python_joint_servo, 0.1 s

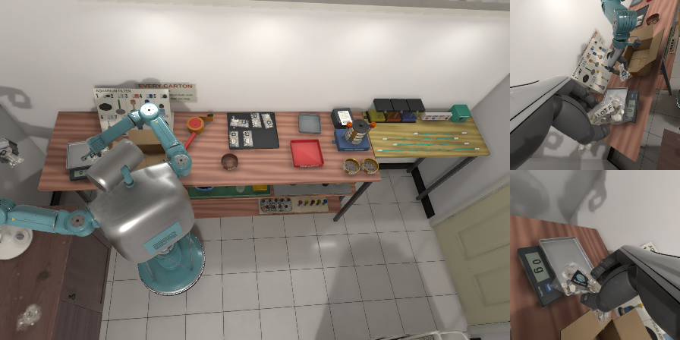R joints 104 10 -95 105 61 -88 97, 461 31 223, 0 0 -100, 100 0 0, 19, tips 16 27 125, 22 61 126, 4 61 126. L joints 105 51 -51 69 108 -109 -37, 476 337 449, 0 0 -100, -36 93 0, 24, tips 16 -25 124, 21 -62 125, 4 -64 125. Torso joints 358. Base. Camera -678 68 1734, 33 -37 -87, -62 -78 10
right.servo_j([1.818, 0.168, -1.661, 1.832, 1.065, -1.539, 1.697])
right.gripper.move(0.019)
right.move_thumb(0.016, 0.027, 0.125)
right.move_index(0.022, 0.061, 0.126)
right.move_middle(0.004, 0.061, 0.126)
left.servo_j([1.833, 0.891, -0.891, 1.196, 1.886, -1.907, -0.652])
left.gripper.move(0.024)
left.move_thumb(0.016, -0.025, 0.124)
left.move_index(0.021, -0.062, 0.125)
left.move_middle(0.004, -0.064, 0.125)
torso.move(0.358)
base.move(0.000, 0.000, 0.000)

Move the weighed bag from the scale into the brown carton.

right.servo_j([1.818, 0.171, -1.660, 1.834, 1.066, -1.539, 1.697])
right.gripper.move(0.004)
right.move_thumb(0.016, 0.036, 0.123)
right.move_index(0.021, 0.057, 0.124)
right.move_middle(0.005, 0.057, 0.124)
left.servo_j([1.834, 0.889, -0.891, 1.198, 1.885, -1.907, -0.650])
left.gripper.move(0.009)
left.move_thumb(0.016, -0.030, 0.123)
left.move_index(0.021, -0.060, 0.124)
left.move_middle(0.004, -0.062, 0.125)
base.move(0.000, 0.001, -0.099)
